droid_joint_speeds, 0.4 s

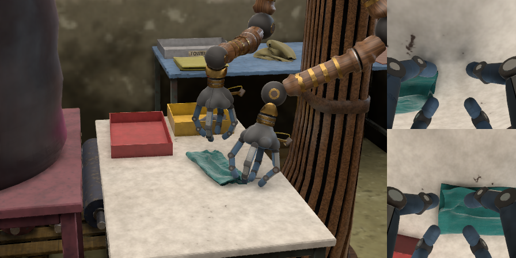R joints -22 4 -36 86 2 -89 -9, 358 153 92, 0 0 -100, 41 91 0, 59, tips 0 -39 179, 39 0 179, 0 39 179, -39 0 179. L joints -23 -42 18 106 -6 -51 -12, 275 410 36, 28 23 -93, -87 47 -15, 67, tips 0 43 179, 43 0 179, 0 -43 179, -43 0 179. Torso joints 687. Base. Camera 603 2006 808, -8 -93 -35, -100 9 1

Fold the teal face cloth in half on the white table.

[0.00, 0.00, 0.00, 0.00, 0.00, 0.00, 0.00, 0.70, 0.000, 0.000, 0.000, 0.000, 0.000, 0.000, 0.000, 0.000, 0.000, 0.000, 0.000, 0.000, -0.11, 0.07, 0.12, 0.03, 0.17, -0.23, -0.12, 0.68, 0.000, -0.006, 0.000, -0.008, 0.000, 0.000, 0.000, 0.008, 0.000, 0.005, 0.000, 0.000, 0.000, 0.000, 0.000, 0.000]
